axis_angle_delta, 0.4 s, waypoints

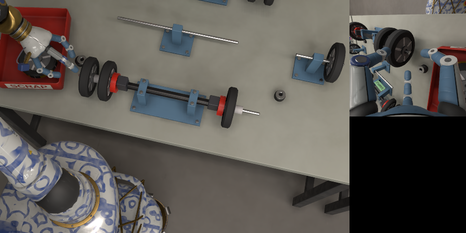R 418 89 129, -16 -63 -76, 38 67 -64, 69, tips 0 -49 147, 35 20 147, -34 20 147. Base. Camera -40 -314 1293, 30 6 -95, 19 -98 0

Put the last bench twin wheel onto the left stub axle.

position: 0.5 2.3 -0.3; rotation: 0.77 -0.39 -0.50 17.9; gripper: 5.4; thumb: 0.0 1.2 -0.1; index: -1.4 -0.8 -0.3; middle: 1.2 -0.6 -0.3
base: 0.0 0.0 0.0
